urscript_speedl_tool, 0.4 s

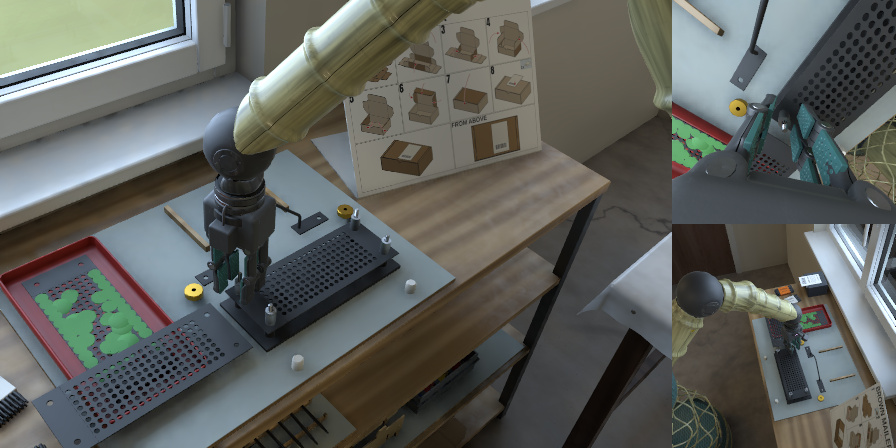R -67 731 695, 0 100 0, 90 0 -45, 30. Base. Camera 798, 6 66 75, 100 -9 0

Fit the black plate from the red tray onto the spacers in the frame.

speedl(in_tool([0.001, 0.001, -0.080, 0.00, 0.00, 0.00]), a=5)
rq_move(186)
set_base([0.000, 0.000, 0.000])
